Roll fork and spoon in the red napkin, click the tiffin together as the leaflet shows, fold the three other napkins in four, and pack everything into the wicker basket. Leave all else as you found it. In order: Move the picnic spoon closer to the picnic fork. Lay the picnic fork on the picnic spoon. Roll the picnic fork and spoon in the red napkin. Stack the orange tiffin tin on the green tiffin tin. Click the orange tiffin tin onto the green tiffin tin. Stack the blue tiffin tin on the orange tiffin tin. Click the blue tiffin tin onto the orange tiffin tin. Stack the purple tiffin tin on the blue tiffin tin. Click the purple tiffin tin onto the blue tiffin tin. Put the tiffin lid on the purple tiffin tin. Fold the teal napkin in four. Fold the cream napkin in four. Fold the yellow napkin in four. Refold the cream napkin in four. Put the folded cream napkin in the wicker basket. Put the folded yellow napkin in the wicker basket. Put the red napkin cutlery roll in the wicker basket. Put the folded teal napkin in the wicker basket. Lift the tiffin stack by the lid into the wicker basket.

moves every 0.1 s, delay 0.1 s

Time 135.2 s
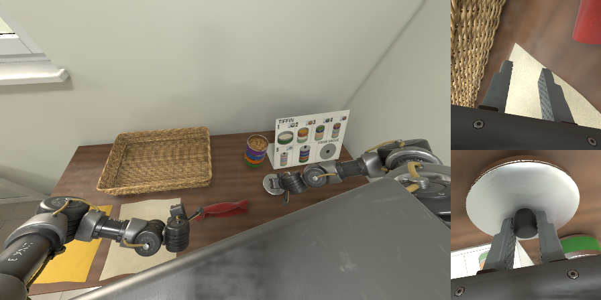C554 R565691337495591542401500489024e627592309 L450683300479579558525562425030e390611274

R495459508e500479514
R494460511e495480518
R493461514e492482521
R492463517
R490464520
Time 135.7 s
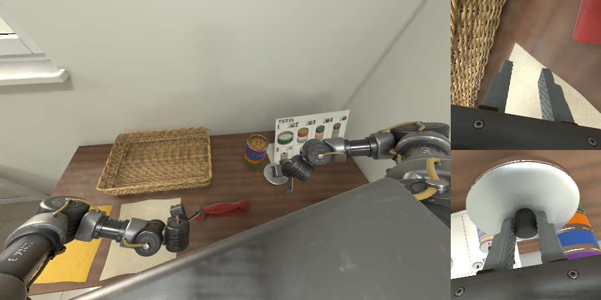C554 R562669342495590542401499488024e627581315 L450683300479579558525562425030e390611274

R488466523
R486469526
R484474529e479482524
R482479531e478476525
R480486534e478480522
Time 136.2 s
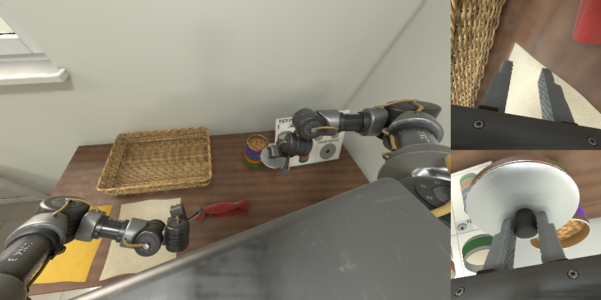C554 R555652355495591542401500489024e618573328 L450683300479579558525562425030e390611274

R479492536e478491517
R481500536e480500513
R482504536e480502512
R486505530
R490505521
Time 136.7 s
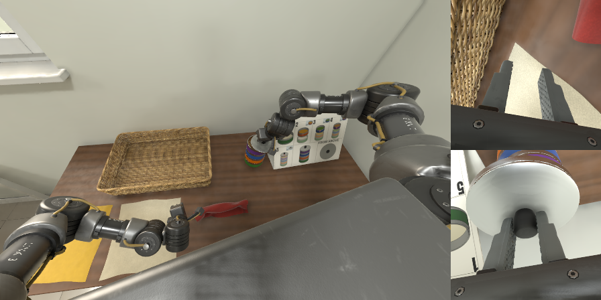C554 R545649374495591542401500489024e607568337 L450683300479579558525562425030e390611274

R495503510
hold
hold
R500500499
hold
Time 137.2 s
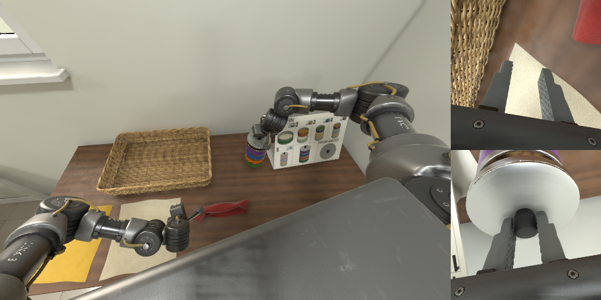C554 R543650380495591542401500489024e603569339 L450683300479579558525562425030e390611274

hold
R499506500
R499512500
R500510500
R500503500
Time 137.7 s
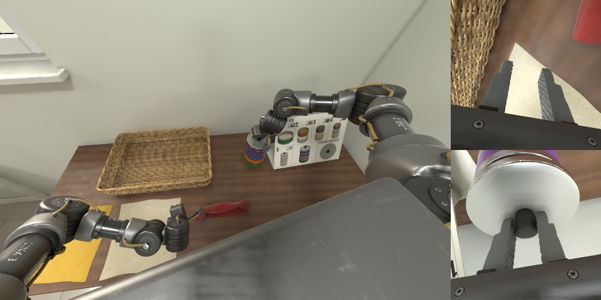C554 R542653380495591542401500489024e603570338 L450683300479579558525562425030e390611274

hold
hold
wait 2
R500501500
R500502500
R500503500
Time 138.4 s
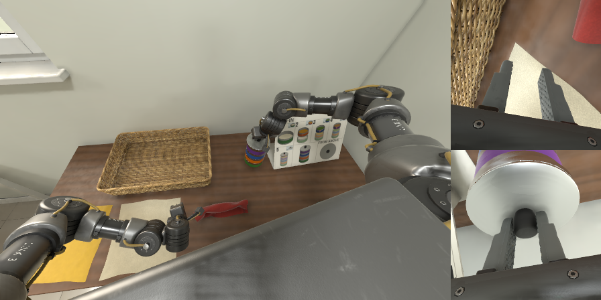C554 R542654380495591542401500489024e603571338 L450683300479579558525562425030e390611274

R500503500
R500503499
R500502499
R500502500
R500503500
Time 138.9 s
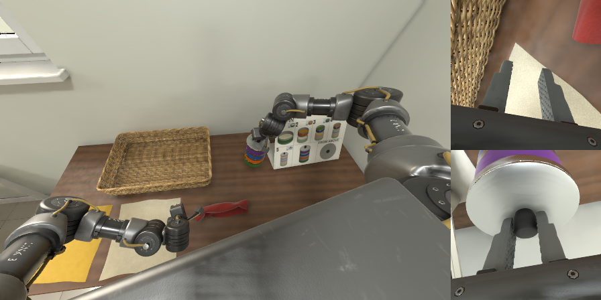C554 R542656380495591542401500489024e603572338 L450683300479579558525562425030e390611274

R500503500
R500503500
R500502500
R500502500
R500504500
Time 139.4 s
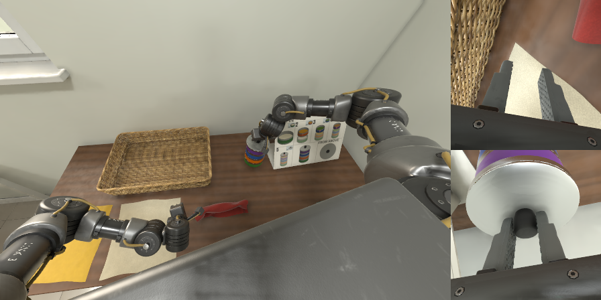C554 R542657380495591542401500489024e603573338 L450683300479579558525562425030e390611274

R500500500
hold
hold
hold
hold
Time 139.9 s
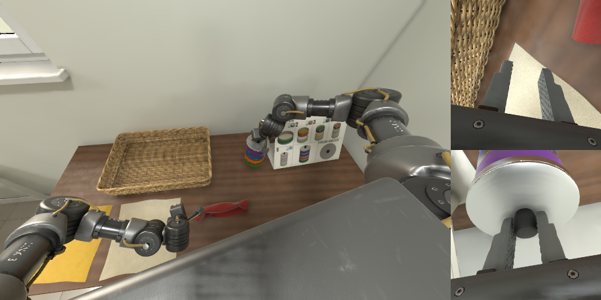C554 R542657380495591542401500489024e603573338 L450683300479579558525562425030e390611274

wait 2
R500502500
R500505500
R500508500
R500511500
R500514500
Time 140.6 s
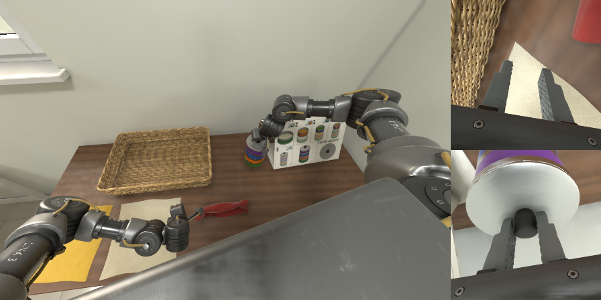C554 R542657381495590543401500489024e603573339 L450683301479579558526562426030e391611274

R500516500
R500518500
R500519500
hold
R500519500
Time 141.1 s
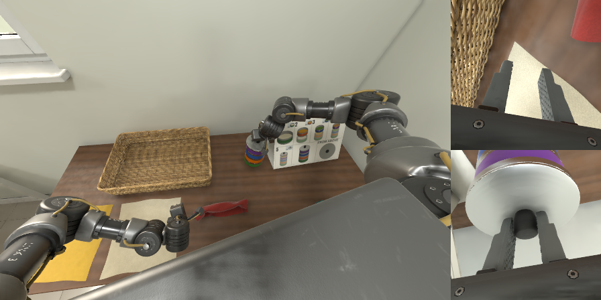C554 R542658381495589545401500489025e603574339 L450683301479579558526562426030e391611275

R500520500
hold
R500520500
R500521500
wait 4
R500522500
hold
hold
R500517500
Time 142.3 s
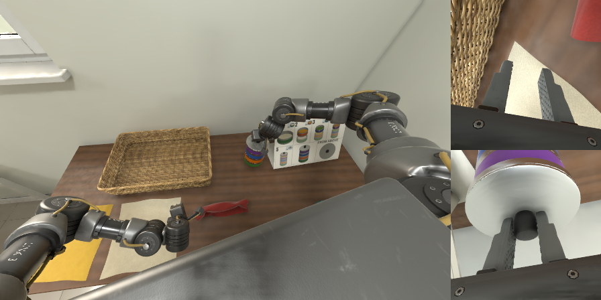C554 R543658382495589545401500489024e603575339 L450683301479578558526562426030e391611276

R500512500
R500507500
R500503500
R499500500
R499497500
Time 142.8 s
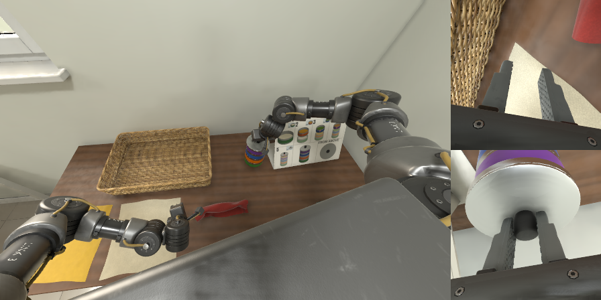C554 R543658380495590543401500489024e603574338 L450683300479579558525562425030e390611274

R499494500
R499492500
hold
hold
hold
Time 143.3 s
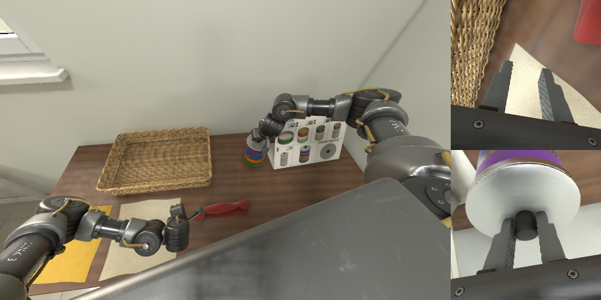C554 R542657380495591542401500489024e603573338 L450683300479579558525562425030e390611273

hold
R500497499
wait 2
R500497499
R500498499
R500499499
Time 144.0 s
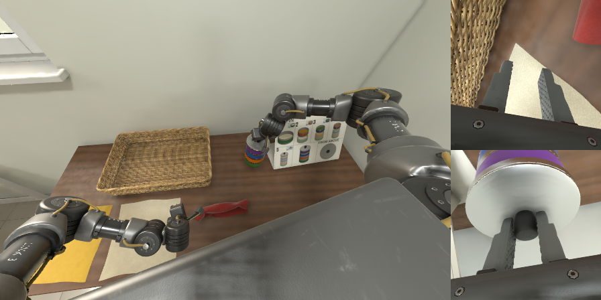C554 R542656380495591542401500489024e603573338 L450683300479579558525562425030e390611273

R500500498
R500500498
R500500498
R500500499
R500500499
